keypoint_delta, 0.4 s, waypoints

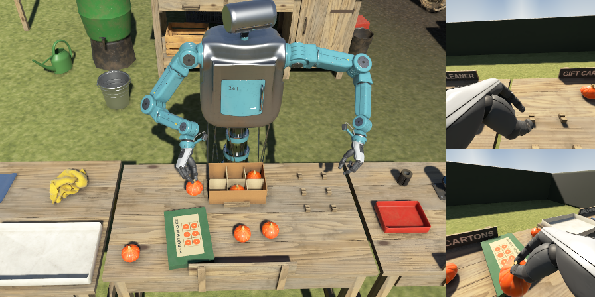R -97 1283 1154, 45 79 -42, -68 0 -73, 0, tips 15 36 124, 16 55 126, 7 45 65. L 566 1301 1244, -57 79 -23, -38 0 93, 10, tips 15 -29 124, 15 -64 125, 7 -44 74. Base. Camera 1468, 2 69 72, 100 -2 0

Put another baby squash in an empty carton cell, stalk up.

R637504520522499540527499526t502507498i501493498m500500500 L500500500t500500500i501500500m500500500 B500500500
